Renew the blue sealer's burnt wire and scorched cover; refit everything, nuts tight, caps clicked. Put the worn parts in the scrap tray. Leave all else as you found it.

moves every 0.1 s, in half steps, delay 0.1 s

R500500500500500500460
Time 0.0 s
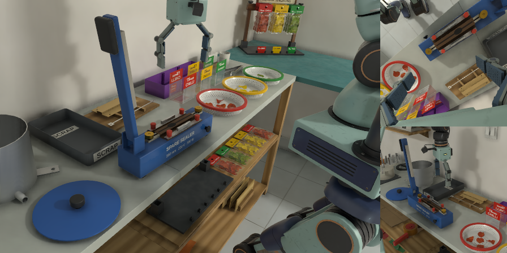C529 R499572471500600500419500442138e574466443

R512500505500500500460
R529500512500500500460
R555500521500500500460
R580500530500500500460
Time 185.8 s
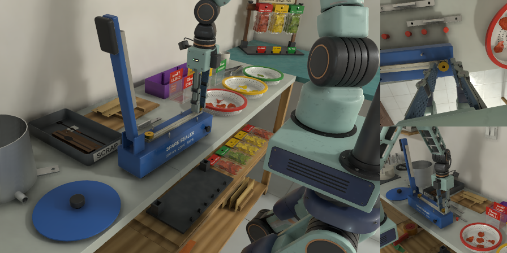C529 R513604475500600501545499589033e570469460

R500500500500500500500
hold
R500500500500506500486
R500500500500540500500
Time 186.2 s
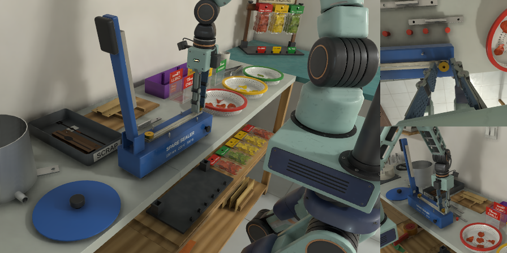C529 R512605475500600500542500591033e571470461

R500500500500576500500
R500500500500596500500
R500500500500606500500
R500500500500608500500
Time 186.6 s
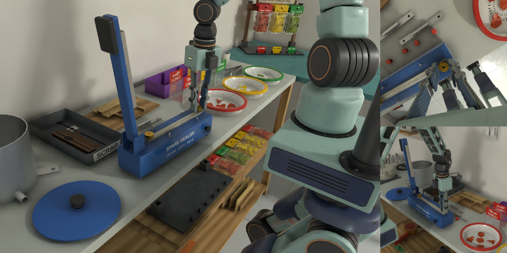C529 R513605475500600500585500553024e568469457

R499500498500608500500
R499500498500608500500
R499500498500610500500
R497500499500610500500
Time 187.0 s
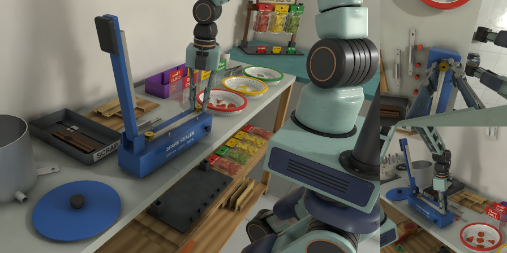C529 R513605475500600500596500473024e564467452

R497500499500610500500
R497500499500610500500
R497500499500608500500
R497500499500606500500
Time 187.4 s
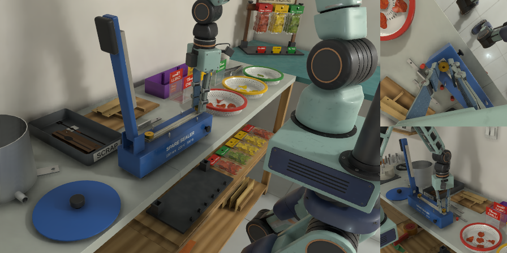C529 R513605475500600500545500411024e560466447

R497500499501610502500
R497500499501610502500
R498500501500610500500
R498500501498608501500
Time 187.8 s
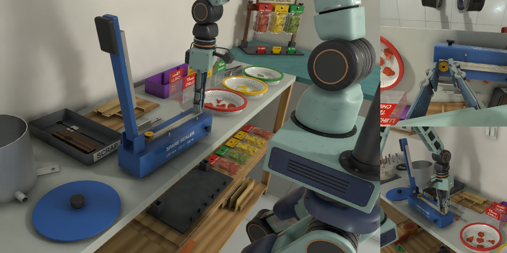C529 R513605475500600500464500407024e556465443

R500500500500608500500
R499500498500608500500
R499500498500610500500
R499500498500608500500
